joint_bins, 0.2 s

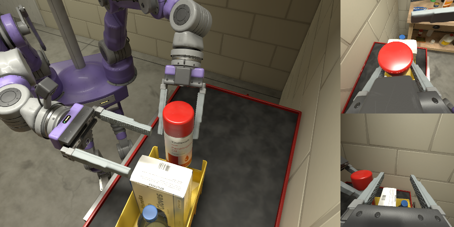R joints -12 31 70 90 39 84, 709 125 337, 63 78 -9, 78 -63 0, 75. L joints 16 21 64 41 54 -61, 641 228 256, 62 -35 -71, -50 -87 0, 65. Torso joints 283. Camera 957 115 699, -63 19 -75, 32 95 -3

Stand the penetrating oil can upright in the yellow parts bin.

128 128 128 128 128 128 240 125 130 127 126 127 131 166 128
